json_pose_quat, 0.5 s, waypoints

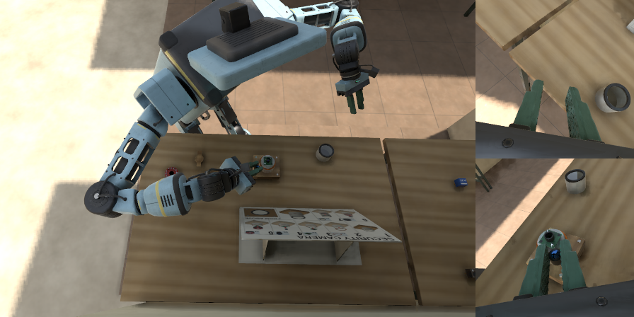R 397 -163 142, 15 84 -51, 98 -18 -1, 14. L 508 264 156, 66 -16 -73, -23 -97 0, 28. Base. Camera 584 -484 1016, -27 31 -91, 72 69 2
{"right": {"position": [0.397, -0.163, 0.142], "rotation": [0.320, -0.670, -0.555, -0.375], "gripper": 0.014}, "left": {"position": [0.508, 0.264, 0.156], "rotation": [0.042, 0.925, -0.108, 0.362], "gripper": 0.028}, "base": [0.000, 0.000, 0.000]}

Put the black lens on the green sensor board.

{"right": {"position": [0.400, -0.096, 0.124], "rotation": [0.331, -0.656, -0.568, -0.370], "gripper": 0.010}, "left": {"rotation": [0.042, 0.925, -0.109, 0.362]}}
